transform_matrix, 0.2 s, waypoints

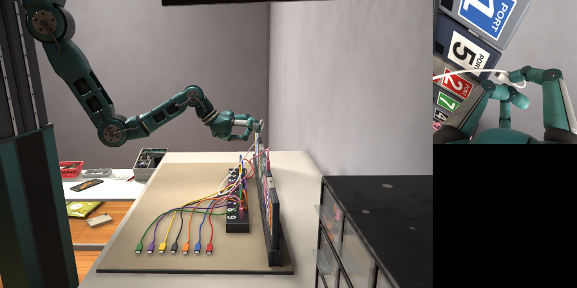R 642 182 175, 95 21 -23, 22 6 97, 24, tips 0 30 107, 14 8 136, -14 8 136. Base. Camera 759 -858 436, -23 93 -27, 97 24 -3
matrix: -0.221 0.224 0.949 0.642 0.975 0.060 0.212 0.182 -0.010 0.973 -0.232 0.175; gripper: 0.024; thumb: 0.000 0.030 0.107; index: 0.014 0.008 0.136; middle: -0.014 0.008 0.136
base: 0.000 0.000 0.000

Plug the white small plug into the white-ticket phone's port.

matrix: -0.246 0.138 0.960 0.643 0.969 0.037 0.243 0.182 -0.002 0.990 -0.142 0.174; gripper: 0.010; index: -0.005 -0.003 0.120; middle: 0.004 -0.002 0.121
